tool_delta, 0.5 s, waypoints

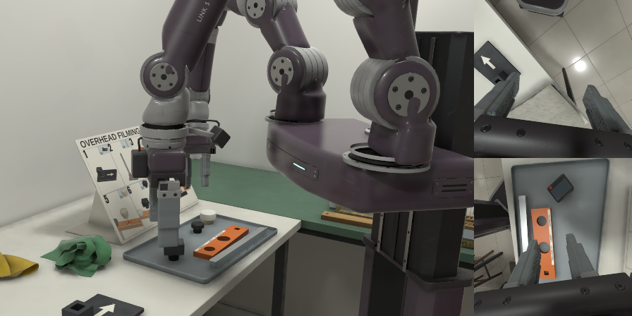R -90 374 1292, 5 96 -27, -94 14 32, 39. L -98 282 735, 0 100 0, 27 0 -96, 94. Base. Camera 1333, 1 23 97, 100 -4 0

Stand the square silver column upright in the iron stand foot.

R488479520502511568500 L500500500 B500500500
